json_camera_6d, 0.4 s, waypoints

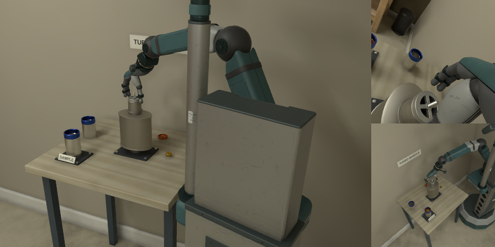R -200 -103 1378, -2 92 40, -67 -31 68, 79, tips 15 0 124, 21 94 125, 4 94 125. Base. Camera 1458, 2 -92 -40
{"arm": {"position": [-0.200, -0.103, 1.378], "rotation": [-0.743, 0.255, -0.619, -0.669, -0.306, 0.677], "gripper": 0.079, "thumb": [0.015, 0.000, 0.124], "index": [0.021, 0.094, 0.125], "middle": [0.004, 0.094, 0.125]}, "base": [0.000, 0.000, 0.000]}

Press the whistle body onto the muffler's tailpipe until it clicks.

{"arm": {"position": [-0.200, -0.103, 1.377], "rotation": [-0.742, 0.254, -0.620, -0.670, -0.307, 0.676], "gripper": 0.066, "thumb": [0.015, 0.007, 0.124], "index": [0.021, 0.085, 0.125], "middle": [0.004, 0.087, 0.125]}, "base": [0.000, 0.000, 0.000]}
